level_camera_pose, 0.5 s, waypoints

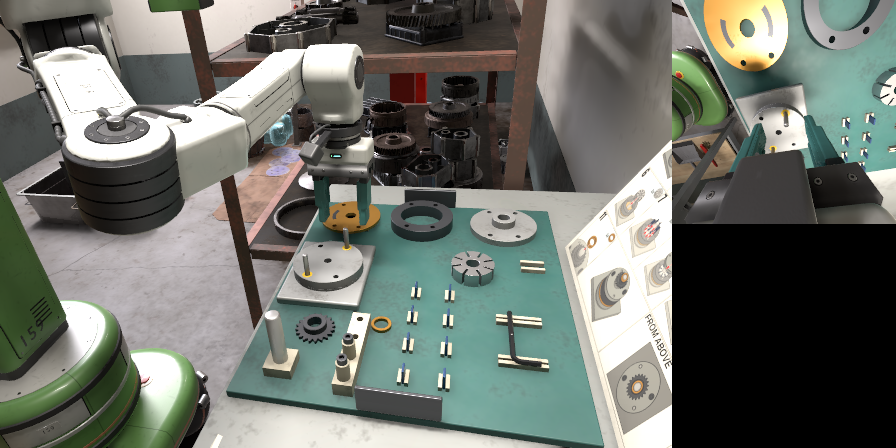R -20 401 693, -2 100 -7, 96 0 -28, 56. Base. Camera 507, -4 52 85, 100 8 0
R495600423498600493596500472056 B500500500

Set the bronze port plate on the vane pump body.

R495602436457589484540503409056
